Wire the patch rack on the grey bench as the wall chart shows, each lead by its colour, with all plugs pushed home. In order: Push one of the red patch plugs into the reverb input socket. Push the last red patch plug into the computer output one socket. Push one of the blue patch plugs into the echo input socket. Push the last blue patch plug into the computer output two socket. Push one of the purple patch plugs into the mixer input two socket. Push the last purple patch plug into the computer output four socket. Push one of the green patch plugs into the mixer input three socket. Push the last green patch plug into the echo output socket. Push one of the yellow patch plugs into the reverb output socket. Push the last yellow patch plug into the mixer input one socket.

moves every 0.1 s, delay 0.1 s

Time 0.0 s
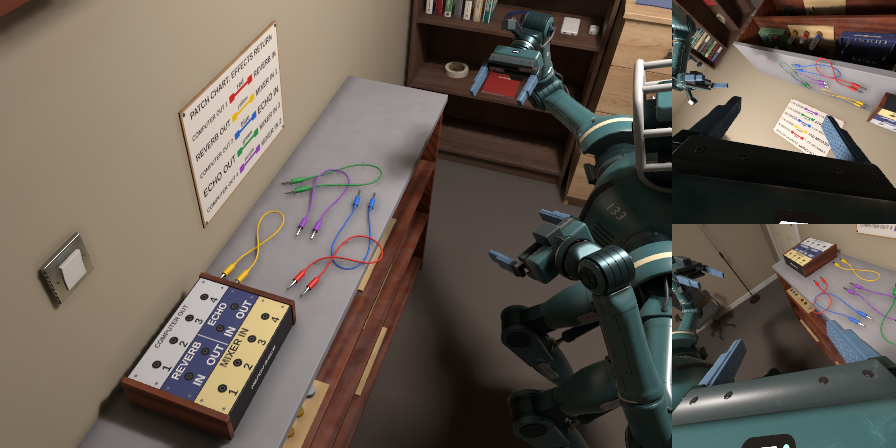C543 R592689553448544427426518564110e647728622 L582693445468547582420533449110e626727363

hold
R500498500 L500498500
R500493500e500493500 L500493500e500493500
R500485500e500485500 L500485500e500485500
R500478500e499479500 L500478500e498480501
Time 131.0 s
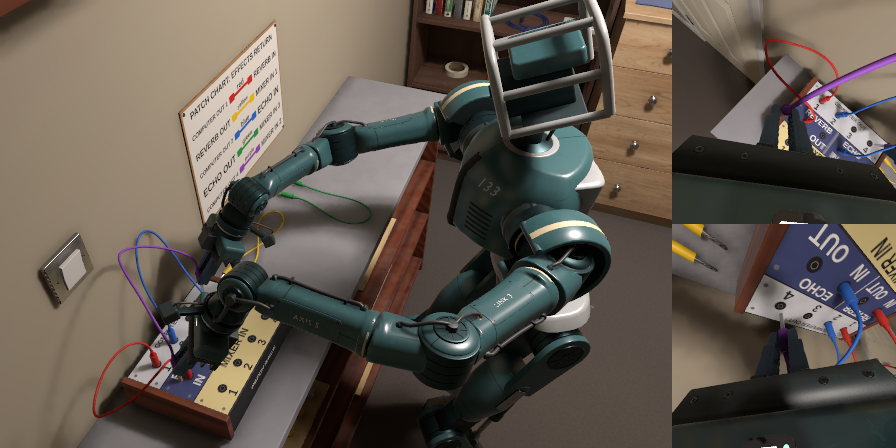C543 R429736458448583478539500408013e501704530 L435715391443582492486500599013e537676371

R501508499
R500507500
R500507500
R500507500
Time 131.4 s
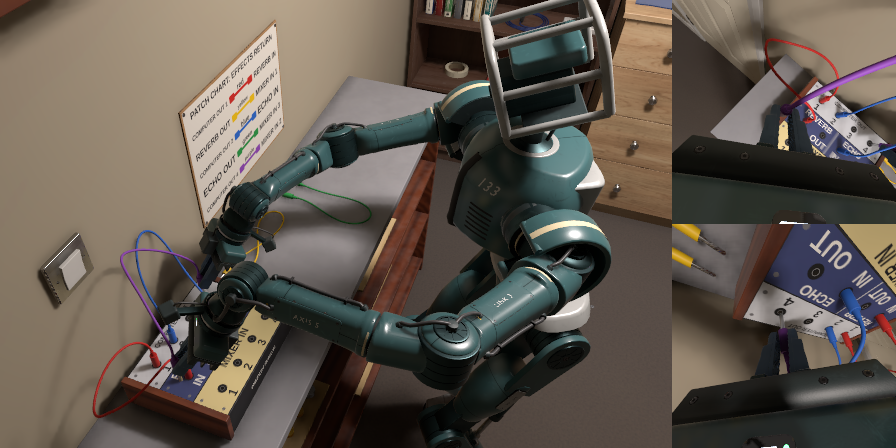C543 R429739458448583478539500408013e501706530 L435715391443582492486500599013e537676371

R500507500
R500507500
hold
hold
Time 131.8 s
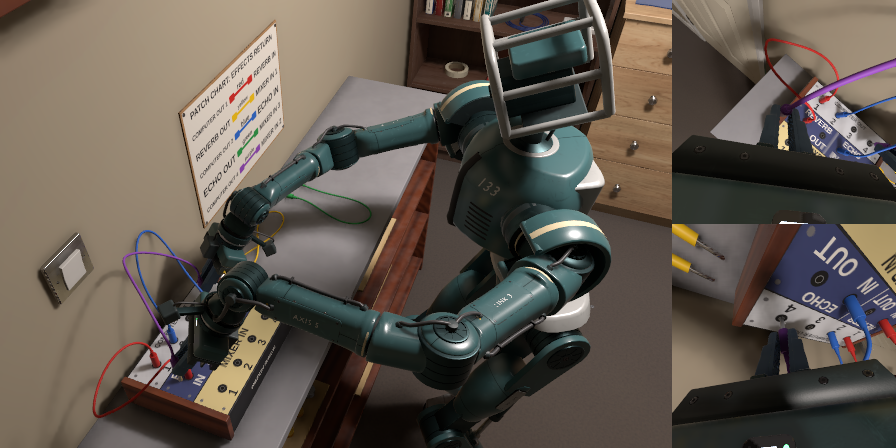C543 R429742458448583478539500408013e501707530 L435715391443582492486500599013e537676371

hold
R501506500
R501512500
R501516500
R500517500
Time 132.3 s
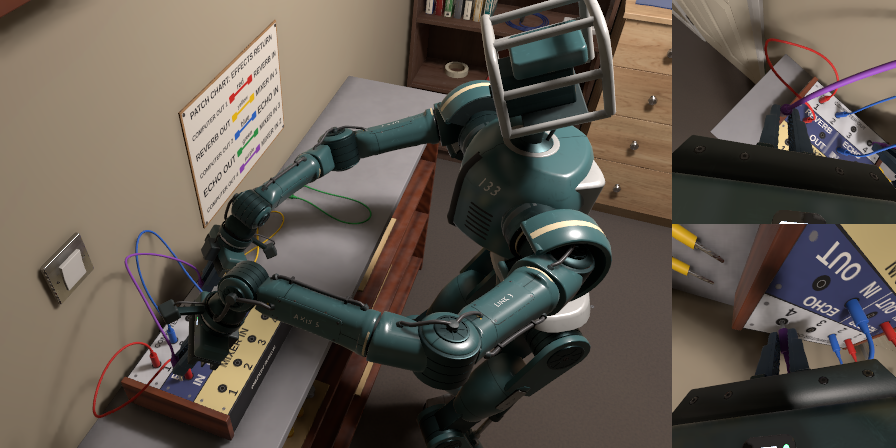C543 R429744458448582478539500408013e501708530 L435715391443582492486500599013e537676371

R500517500
R500520500
hold
hold
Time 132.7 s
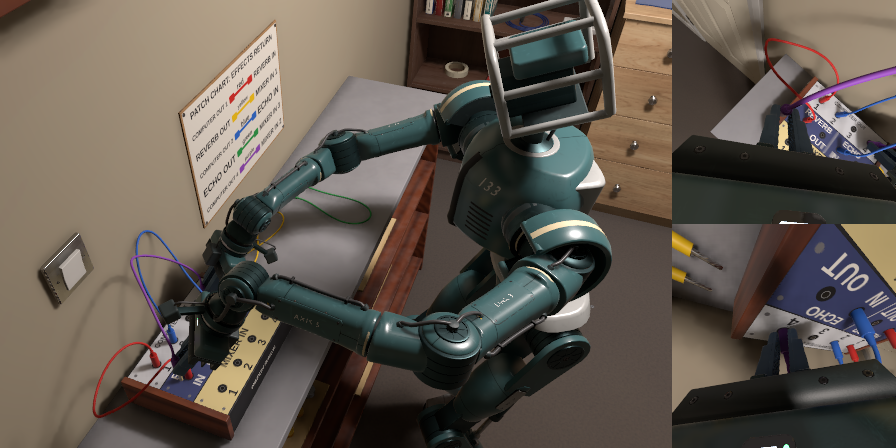C543 R429747458447582478539500408013e502710531 L435715391443582492486500599013e537676371

hold
R500507500
R500503500
R500500500
R500498500
hold
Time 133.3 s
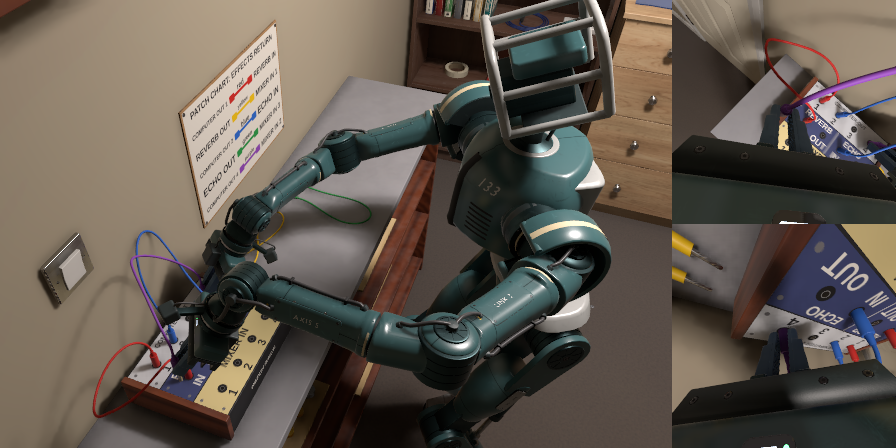C543 R429747458448583478539500408013e502710530 L435715391443582492486500599013e537676371

hold
R501498500500500500519
hold
R500498500
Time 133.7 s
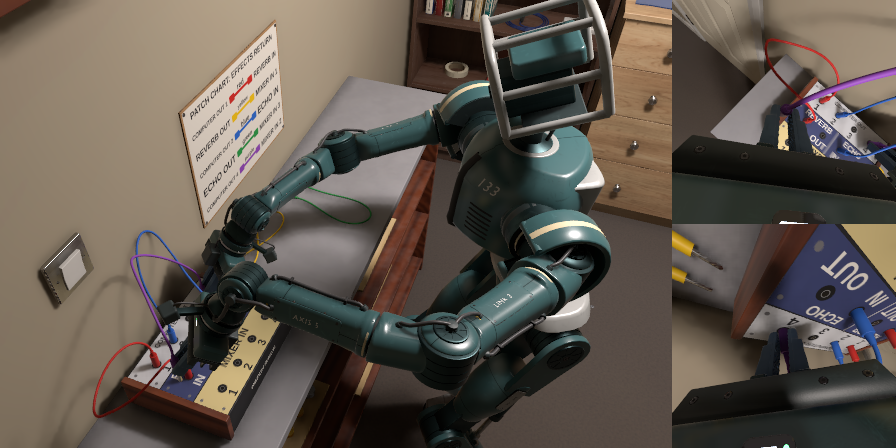C543 R429747457448583478539500408020e502710530 L435715391443582492486500599013e537676371

hold
hold
hold
R505494502
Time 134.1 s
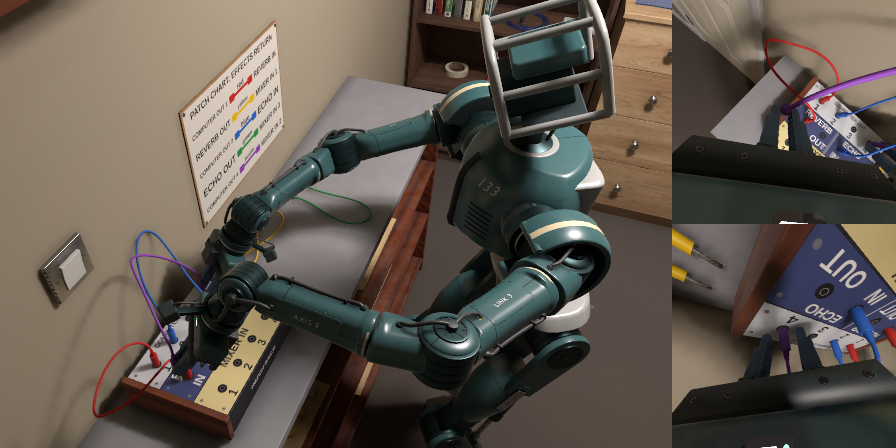C543 R429747457448583478539500408032e502710530 L435715391443582492486500599013e537676371

R512482505
R519469509 L506500505
R524460511e496484521 L516499516
R525457514 L525498526
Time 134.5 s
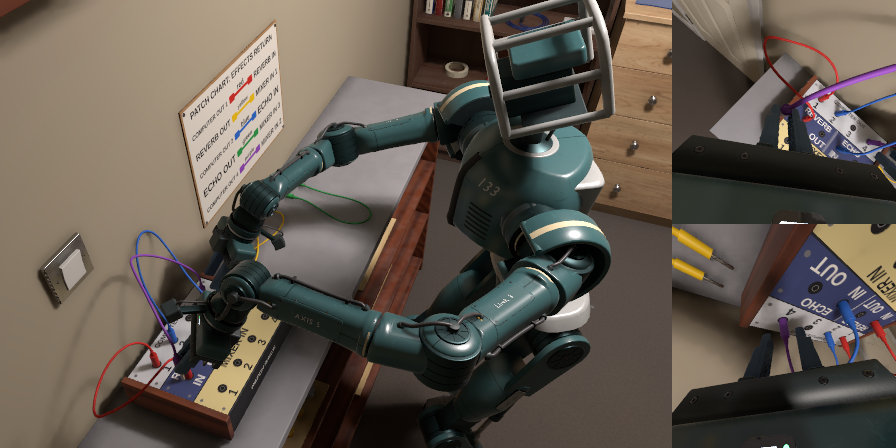C543 R435737460448583478539500408032e501708535 L437715392443582492486500599013e537676371

R524456518 L532498534
R519461523 L536502538
R511469526 L536505540e507492496
R505477525 L527514536e500497501
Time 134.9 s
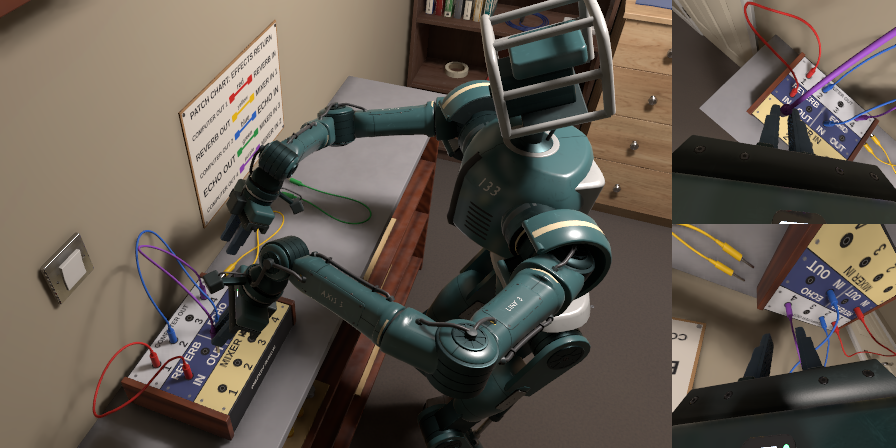C543 R445718470448582478539500408032e501700547 L453715409443581492486500599013e542673367

R503482522 L513528528e492508505
R501489515 L499537516e489515506
R500495506 L491537506e491514505
L491532500e493513504
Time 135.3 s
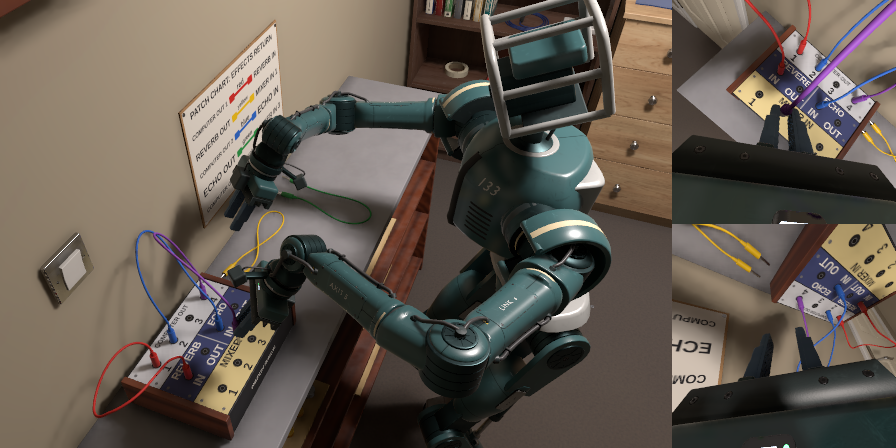C543 R446713476448583478539500408032e501698552 L454729417443582492486500599013e538678369

L495527499e496510502
R500500500 L498519499e499507500
Le499505500
hold
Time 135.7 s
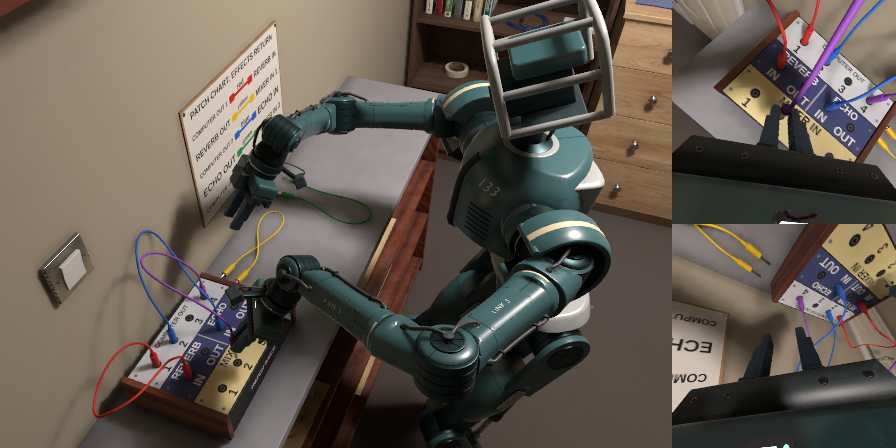C543 R446713476448583478539500408032e501698552 L453737416443582492486500599013e537681370

hold
hold
hold
hold
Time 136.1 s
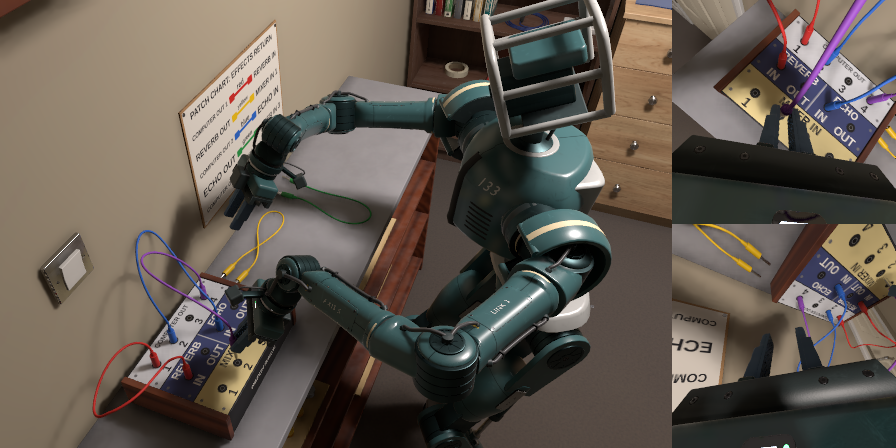C543 R446713476448583478539500408032e501698552 L453737416443582492486500599013e537681370

hold
L500501500
L501505500
L501509500
L501509500
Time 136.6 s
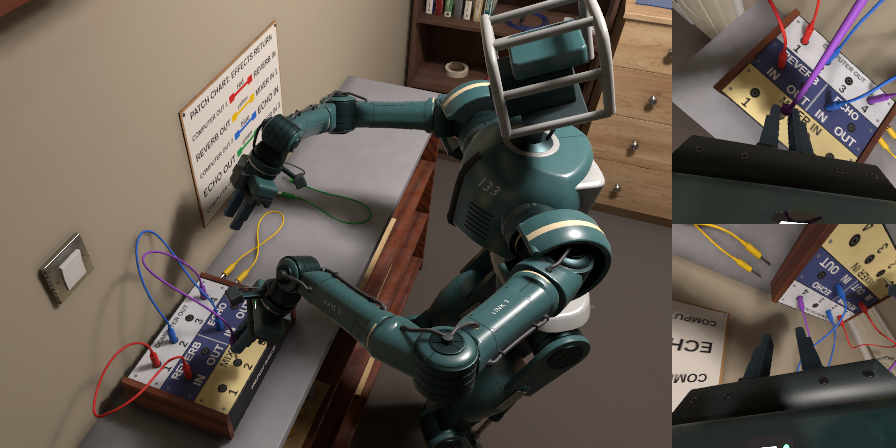C543 R446713476448583478539500408032e501698552 L453737416443582492486500599013e537682369

L500507500
L500506500
L500506500
L500507500
